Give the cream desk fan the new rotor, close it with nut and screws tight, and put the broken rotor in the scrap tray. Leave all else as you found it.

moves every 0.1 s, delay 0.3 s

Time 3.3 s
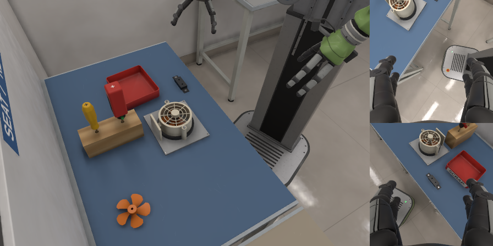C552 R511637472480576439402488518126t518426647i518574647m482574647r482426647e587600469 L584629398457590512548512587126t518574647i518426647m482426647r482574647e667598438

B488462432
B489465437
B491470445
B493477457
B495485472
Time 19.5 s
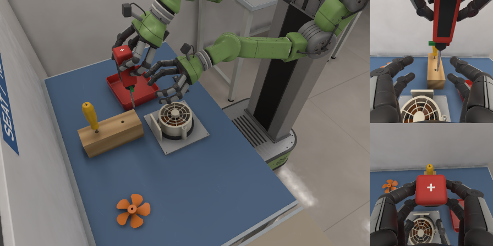C552 R463617391437571468455499589035t518474646i518526646m482525646r482474646e537598475 L484642393415528456454500589067t518541647i518459646m482459646r482541647e612630440

L530513467507505484500t500494499i500509499m500509499r500491499
L536512471507505484500t500486497i500520495m500520495r500480495
L541511475507505484500t500496501i500502501m500502501r500498501
L539510483506503487500t500497500i500503500m500503500r500497500
R503498501 L531507490504502491500t500505502i500491503m500491503r500509503
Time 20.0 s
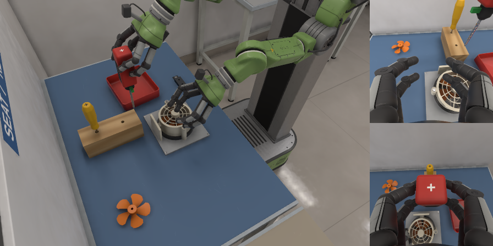C552 R463617391437571468455499589035t518474646i518526646m482525646r482474646e537598475 L499650376423555468462501593049t518533646i518468646m482468646r482532646e610627439

R512499497 L518504496502501494500
R523501493 Lr500505501
R535503489
R545504485
R549504482
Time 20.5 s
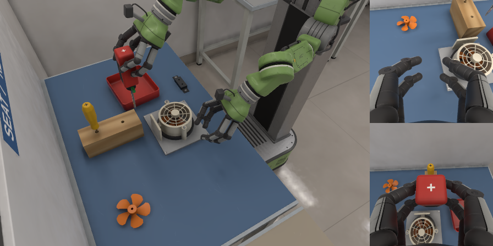C552 R466617390437571468454499589035t518474646i518526646m482525646r482474646e538598475 L519656366436574480469500595039t518528646i518473646m482473646r482527646e608625437

R549504483
R545504485500497500500
R539505490500494499500
R526506498500489499500
R515506505500485499500
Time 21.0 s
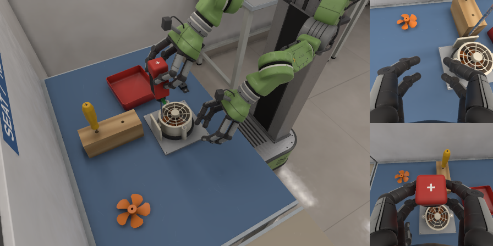C552 R486619382437570468455499589035t518474646i518526646m482525646r482474646e549599472 L519656366436574479469500595042t518529647i518471647m482471647r482529647e608625436

R508505508500485499500
R505502506500489500500
R503500504500494500500
hold
R501499501
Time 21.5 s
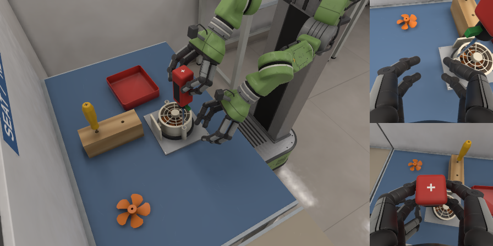C552 R502623379444571457439499579035t518474646i518526646m482525646r482474646e553605478 L519656366436574479469500595042t518529647i518471647m482471647r482529647e608625436

R501499501
hold
hold
R500498503 L500498503
hold
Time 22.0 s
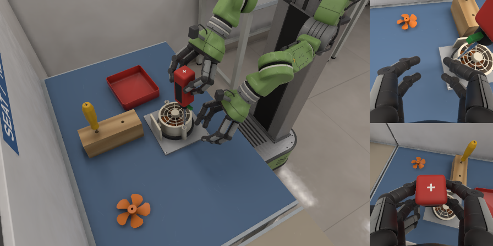C552 R503624379448571453433499574035t518474646i518526646m482525646r482474646e553606479 L519656366436574479469500595042t518529647i518471647m482471647r482529647e608625436

R500499502
hold
hold
hold
R501500502500498500500
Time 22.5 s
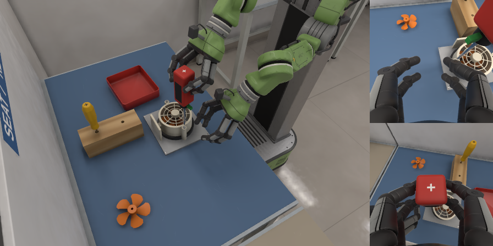C552 R503624380448571453433499574035t518474646i518526646m482525646r482474646e553606480 L519656366436574479469500595042t518529647i518471647m482471647r482529647e608625436

R501502501500497500500
R501503501
R501503502
R501503502
R500502501
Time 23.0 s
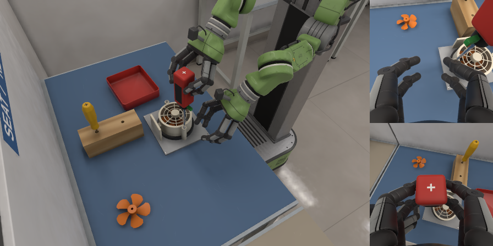C552 R503625380449571452431499573035t518474646i518526646m482525646r482474646e552606480 L519656366436574479469500595042t518529647i518471647m482471647r482529647e608625436

R500502501
R501502502
R501504502
R501506502
hold
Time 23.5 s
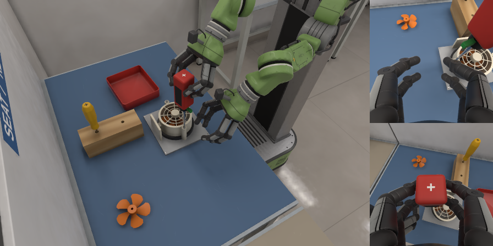C552 R503627379449571452431499572035t518474646i518526646m482525646r482474646e552607481 L519656366436574479469500595042t518529647i518471647m482471647r482529647e608625436

R500507501
hold
hold
hold
hold
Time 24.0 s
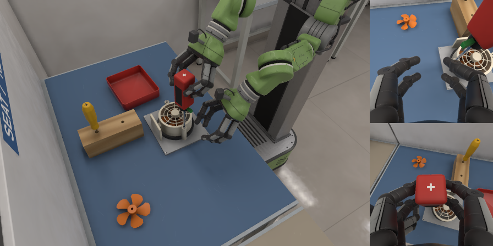C552 R503627379448571452431499573035t519474646i518526646m482525646r482474646e553607481 L519656366436574479469500595042t518529647i518471647m482471647r482529647e608625436

hold
hold
R501507502
hold
R500507502
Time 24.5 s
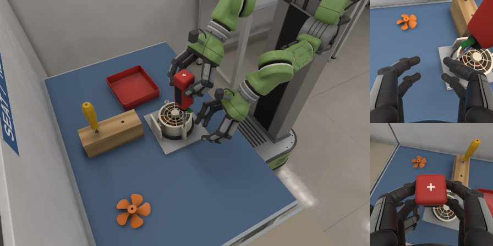C552 R503627379448571452431499573035t519474646i518526646m482525646r482474646e552607481 L519656366436574479469500595042t518529647i518471647m482471647r482529647e608625436

hold
hold
R501507502
hold
R500506502
